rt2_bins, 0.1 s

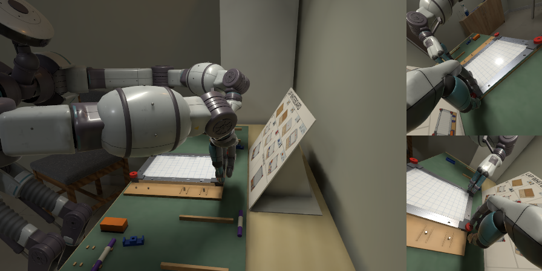R 862 -139 850, 0 2 -100, 22 98 3, 21, tips 21 37 153, 34 82 155, 9 75 153. L 840 90 848, 0 -2 -100, 20 98 -2, 22, tips 21 -37 153, 34 -78 154, 9 -81 155. Base. Camera 933 -870 1242, -16 93 -34, 99 16 -4

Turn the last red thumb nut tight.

0 128 135 128 128 128 128 211 128 128 128 128 128 128 128 129 128 129 122 129 128 128 128 211 128 128 128 128 128 128 128 128 128 128 128 128
